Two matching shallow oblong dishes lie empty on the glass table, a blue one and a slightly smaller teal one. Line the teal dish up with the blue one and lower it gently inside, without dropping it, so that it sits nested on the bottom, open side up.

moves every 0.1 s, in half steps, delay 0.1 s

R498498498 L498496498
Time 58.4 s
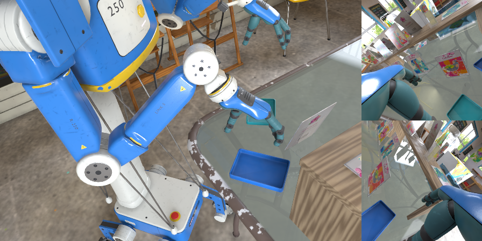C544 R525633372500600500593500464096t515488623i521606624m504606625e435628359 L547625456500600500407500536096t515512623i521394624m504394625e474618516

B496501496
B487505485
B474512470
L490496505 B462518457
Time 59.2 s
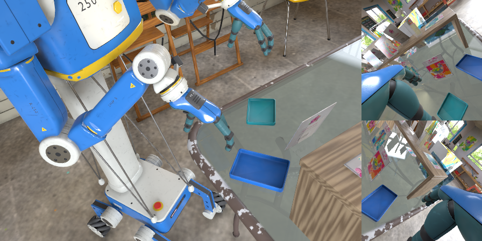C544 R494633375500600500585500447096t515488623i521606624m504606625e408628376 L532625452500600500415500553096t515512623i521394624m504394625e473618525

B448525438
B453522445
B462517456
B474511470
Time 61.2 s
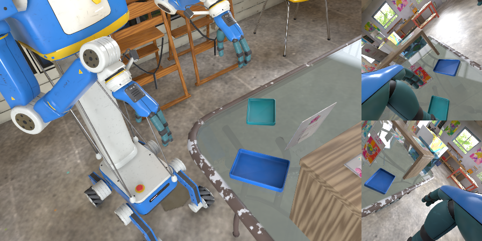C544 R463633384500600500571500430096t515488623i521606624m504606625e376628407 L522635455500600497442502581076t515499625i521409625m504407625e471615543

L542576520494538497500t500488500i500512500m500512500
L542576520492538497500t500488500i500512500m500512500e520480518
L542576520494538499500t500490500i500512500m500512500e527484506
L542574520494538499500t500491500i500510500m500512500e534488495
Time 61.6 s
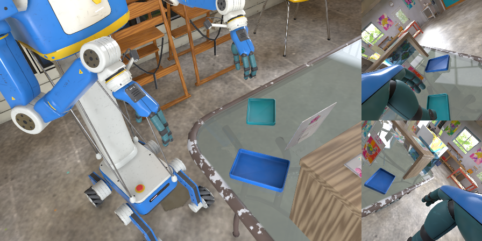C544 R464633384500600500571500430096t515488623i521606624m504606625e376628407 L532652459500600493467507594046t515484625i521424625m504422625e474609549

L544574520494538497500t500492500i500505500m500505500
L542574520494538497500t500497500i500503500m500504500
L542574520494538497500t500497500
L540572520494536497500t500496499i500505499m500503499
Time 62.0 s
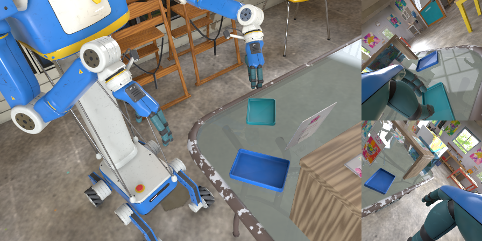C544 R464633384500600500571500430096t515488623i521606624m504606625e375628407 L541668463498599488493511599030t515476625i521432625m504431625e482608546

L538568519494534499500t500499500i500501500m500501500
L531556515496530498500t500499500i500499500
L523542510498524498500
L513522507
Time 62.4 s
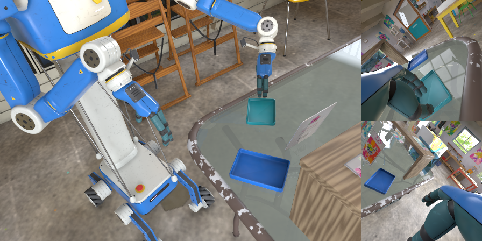C544 R464633384500600500571500430096t515488623i521606624m504606625e375628407 L549683466496599484518516597027t515474624i521433625m504432625e492610533

L502506504500504498500
hold
hold
hold
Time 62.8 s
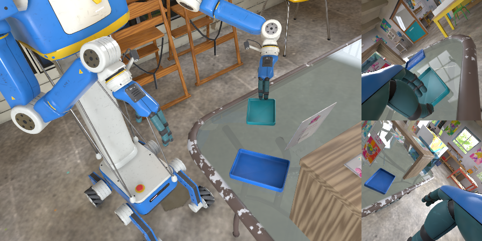C544 R464633384500600500571500430096t515488623i521606624m504606625e375628407 L550684467496599484520516597027t515474624i521432625m504432625e493610531

hold
L498494500
hold
hold
hold
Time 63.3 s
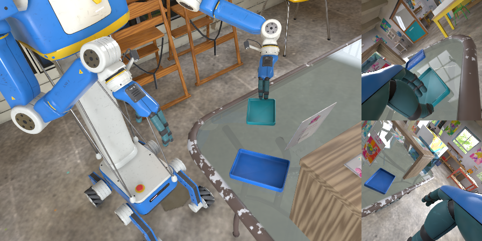C544 R464633384500600500571500430096t515488623i521606624m504606625e375628407 L550684467496599484520516597027t515474624i521432625m504432625e493610532

L496506500t500495500i500505500m500505500
L494518503
L492522503t500495500i500505500m500505500
L494518501500500498500t500496500i500505500m500505500
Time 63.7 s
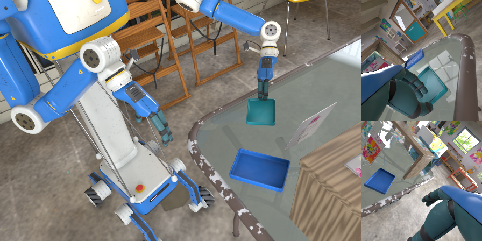C544 R464633384500600500571500430096t515488623i521606624m504606625e375628407 L550686467496599484520516597018t515470624i521436625m504437625e493611531

L496514500t500496500i500505500m500505500
L498510500t500496500i500505500m500506500
L498504500t500495500i500505500m500506500
Lt500495500i500505500m500506500
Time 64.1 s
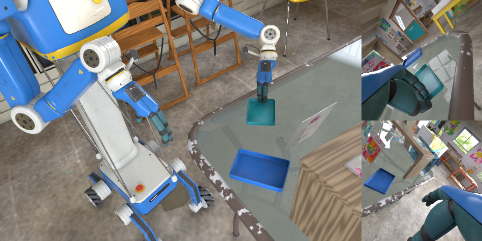C544 R464633384500600500571500430096t515488623i521606624m504606625e375628407 L549690467497599484520516597006t516465625i521443626m504444626e493612529

Lt500495500i500506500m500506500
Lt500498500m500501500
Lt500493497i500504498m500502498
Lt501487495i499507497m500504497
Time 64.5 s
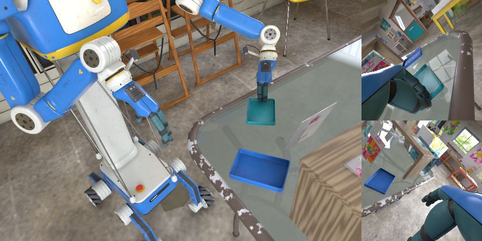C544 R464633384500600500571500430096t515488623i521606624m504606625e375628407 L549690467497599484520516597001t515463625i521447626m504446626e493612529

Lt502483493i499509495m500506496
hold
Lt501484494i499510496m501507497
hold
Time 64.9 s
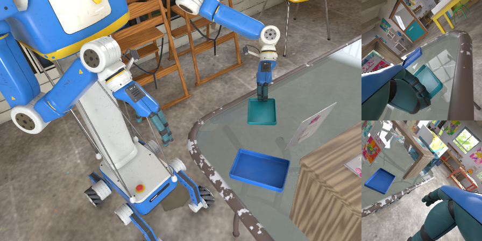C544 R464633384500600500571500430096t515488623i521606624m504606625e375628407 L549690467497599484520516597000t516460624i521447625m504447625e493612529

L498488500498500500500
L498480500496500500500
L498472502494500501500
L498466502492500501500
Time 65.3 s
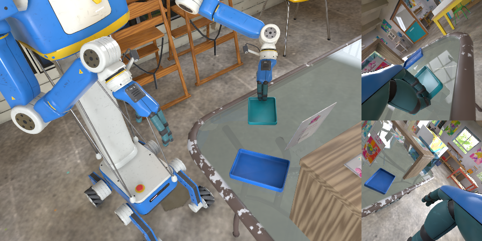C544 R464633384500600500571500430096t515488623i521606624m504606625e375628407 L549688467496598483520518596000t516461624i521447625m505447625e492612530

L498456502492500503500
L498454500490500503500
L498468500
hold
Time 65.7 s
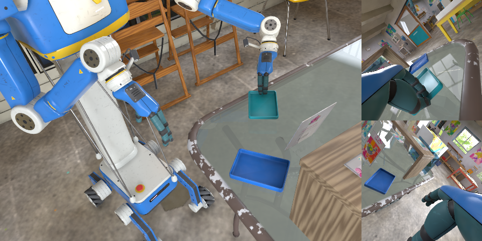C544 R464633384500600500571500430096t515488623i521606624m504606625e375628407 L549680467495597477519524595000t516461624i521446626m505447626e491610533

L498494500
hold
hold
Le513484513
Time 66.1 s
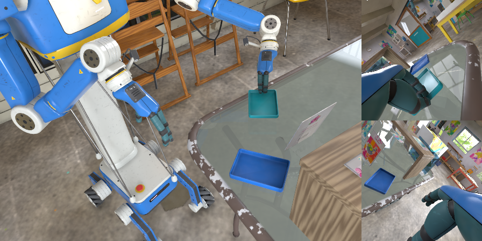C544 R464633384500600500571500430096t515488623i521606624m504606625e375628407 L549679467495597477519524595000t516461624i521446626m505447626e491610534

L498496498e526468524
Le535458527
Le534458521
Le534456517
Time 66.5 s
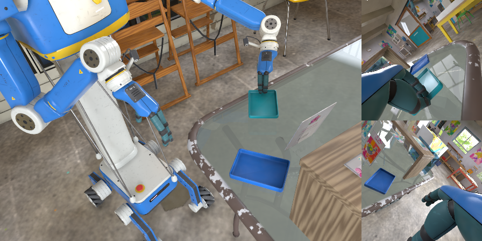C544 R464633384500600500571500430096t515488623i521606624m504606625e375628407 L549679467495597477519524595000t516461624i521446626m505447626e496605537

Le533458513
Le533458509
Le532460503
L496496498500498500500e528462501
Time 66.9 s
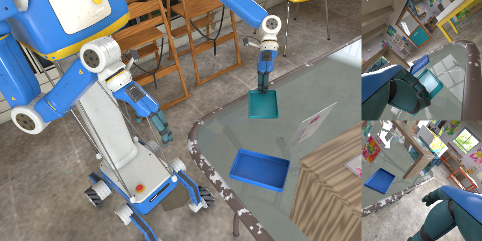C544 R464633384500600500571500430096t515488623i521606624m504606625e375629407 L549679467495597477519524595000t516461624i521446626m505447626e503596540

L485496485500492498500e513474509
L471494468500484496500e497488516
L458494454500476496500e490492521
L451492444500470496500
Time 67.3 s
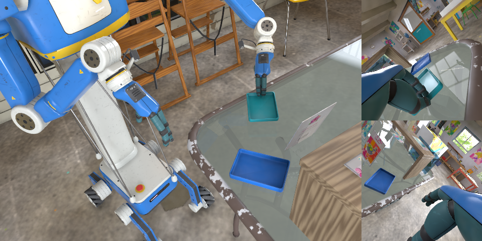C544 R464633384500600500571500430096t515488623i521606624m504606625e375628407 L546679463498597477512523597000t516461624i521446626m505447626e506590543

L448492438500468496500
L448492434500468496500
L450492436497470494500
L454490440497472494500e564450450
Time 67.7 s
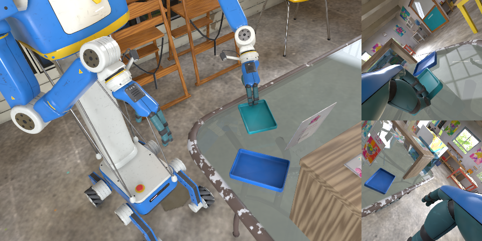C544 R463633384500600500571500430096t515488623i521606624m504606625e375628407 L536679450506597478490523597000t516461624i521446626m505447626e507587544

L455490444498472496500e561460436
L453494444502468496500e542486436
L449496442502468496500t501485495i499512495e523514440
L446496441502468496500
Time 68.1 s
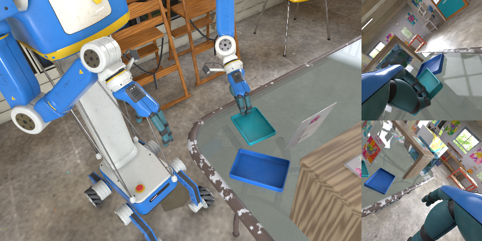C544 R464633384500600500571500430096t515488623i521606624m504606625e375628407 L527678438514597479470524592000t516460624i521446626m505447626e518580532

L448494436501468494500
L450494436501468494500
L458494436499468494500e477564444
L466496435499468494500e469568443
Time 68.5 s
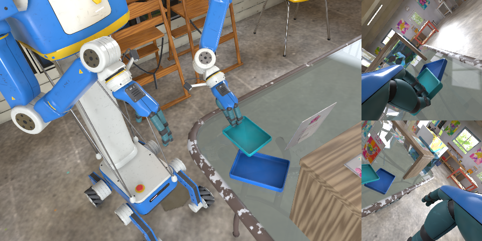C544 R464633384500600500571500430096t515488623i521606624m504606625e375628407 L517677425521596484451525583000t516460624i520446626m505447626e519588520

L476498434502466496500
L486500435502466496500
L498502432499468494500
L510504431499468494500e453552428
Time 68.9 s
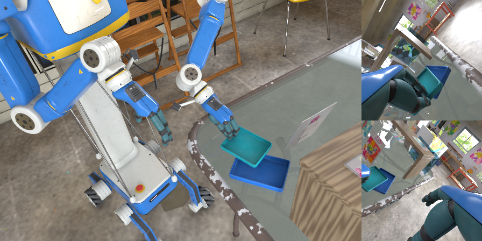C544 R464633384500600500571500430096t515488623i521606624m504606625e375628407 L513678412527596490433526570000t516460624i520446626m505447626e513601507

L520504434499470494500e442556437
L523504442499472494500e435552446
L524504454500476496500e441542451
L519502464500482496500e450530458
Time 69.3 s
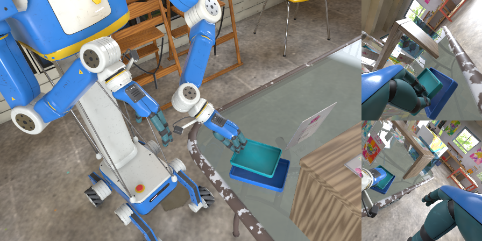C544 R464633384500600500571500430096t515488623i521606624m504606625e375628407 L518680399531595497421528554000t516460624i520446626m505447626e501612493

L512502479500490496500e467518473
L505498491e485508487
hold
hold
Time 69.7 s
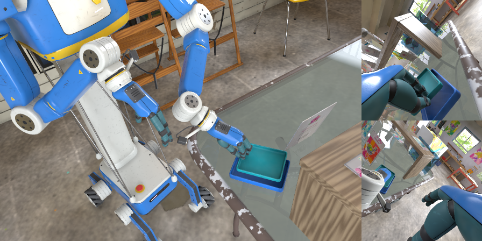C544 R463633384500600500571500430096t515488623i521606624m504606625e375628407 L520680395533594499418529549000t516460624i520446626m505447626e494616487

hold
L500504502
L500510502500502502500e490506503
L500514500e482510502
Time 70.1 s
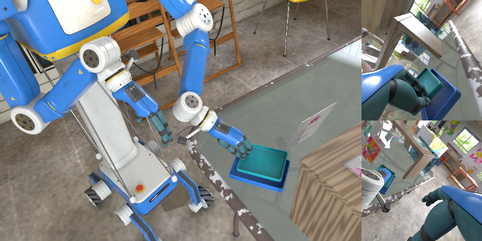C544 R463633384500600500571500430096t515488623i521606624m504606625e375628407 L521681395533594499418529549000t516460624i520446626m505447626e494616487

L498512498500502500500e482512500
L498510496e484510497
L498508496498502498500e484508497
L495504492496504500500e484506499
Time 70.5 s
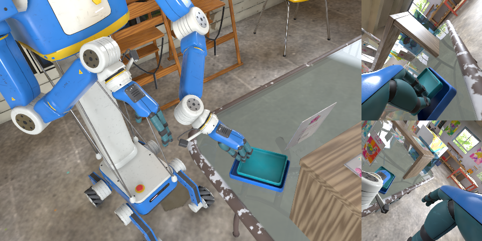C544 R463633384500600500571500430096t515488623i521606624m504606625e376629407 L521684394532595498418529550000t516460624i520446626m505447626e491618487

L497502494496504502500e486508501
L498500496492502505500e487508507
L500500500489500507500
L500502502485500509500e488508519
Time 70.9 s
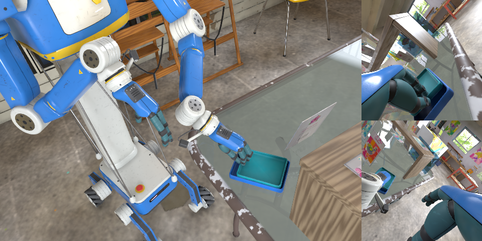C544 R463633384500600500571500430096t515488623i521606624m504606625e375628407 L520685393530595494418529550000t516461624i520446626m505447626e488620488

L504506504487500511500t500486495i500512495
L502508504493498511500
L504508502499498506500
L500510500
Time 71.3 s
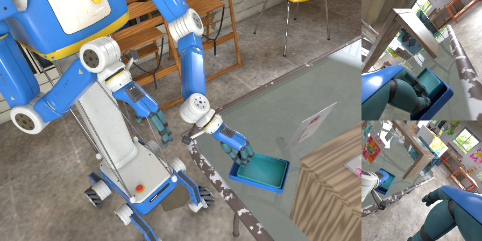C544 R463633384500600500571500430096t515488623i521606624m504606625e375628407 L521688393522597488416525548000t516461624i521446626m505447626e486621491

L500508500500500502500
hold
hold
Lt500489496i500508496m500505497
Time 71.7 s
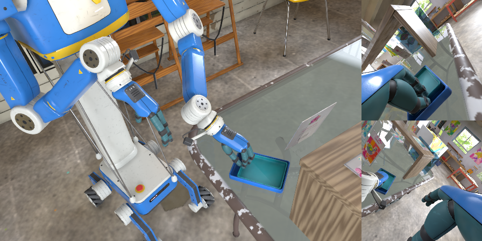C544 R463633384500600500571500430096t515488623i521606624m504606625e375628407 L521689393521597488416525548000t516461624i521447625m505447626e486621490

L502498500t500496499i500503499m500502499
Lt500501500i500499500m500499500
L502496500t500503500i499497500m500497500
L502494500t500504500i499496500m500496500
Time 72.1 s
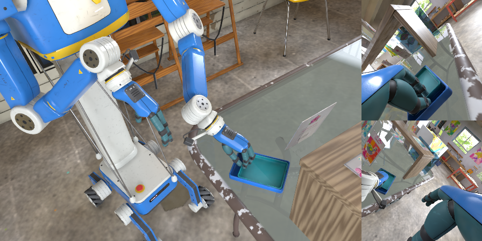C544 R463633384500600500571500430096t515488623i521606624m504606625e375628407 L521689393521597488416525548003t516463624i521444626m505446626e486620490

L502488500i500497500
L500480500t500502500
L498474502
L496464502t500499500i500499500m500498500e501502508
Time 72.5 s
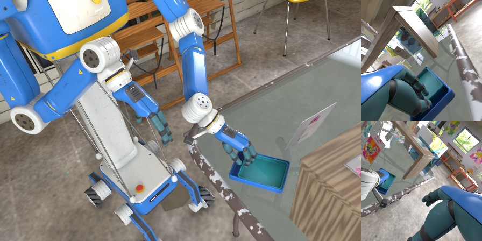C544 R463633384500600500571500430096t515488623i521606624m504606625e375628407 L522686393521597488416525548009t516466624i521442626m505443626e487620491

L496458502t500499500e493506511
L498468500e492506505
hold
Lt499500500
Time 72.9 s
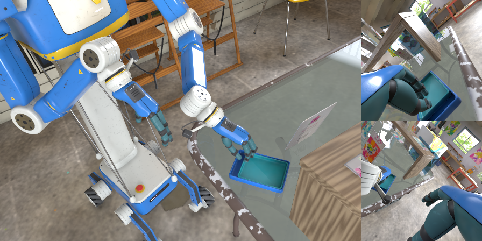C544 R463633384500600500571500430096t515488623i521606624m504606625e375628407 L522680393521597488416525548009t516465624i521441626m505441626e486621493

hold
L496492502t500506500i500495500m500495500
L490464505t500518500i500483500m500483500
L485436507t500528500i500472500m500474500e493504517
L481420510t500526500i500475500e483510516
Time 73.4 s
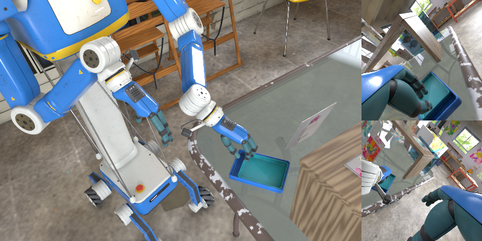C544 R463633384500600500571500430096t515488623i521606624m504606625e375628407 L521678393521597488416525548022t515472625i521434626m504434626e486621494

L479424510m500484499e483508512
L483434508502500500500e482508506
L486448505e476510500
L492470503m500499500e482508498
